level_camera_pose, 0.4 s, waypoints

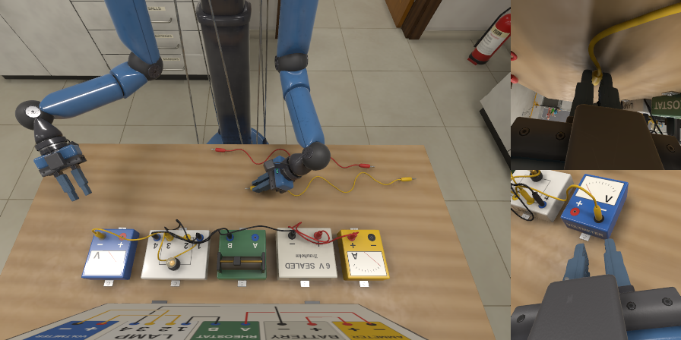R -467 653 288, 40 59 -70, -87 -1 -50, 23. L 10 757 359, -68 73 -5, 6 0 -100, 11. Base. Camera 1577, 0 88 48, 100 0 0
R383663322540559430413499450023 L503689340432573495506500400011 B500500500

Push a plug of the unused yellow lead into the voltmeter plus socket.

L493675339441580494483480404000
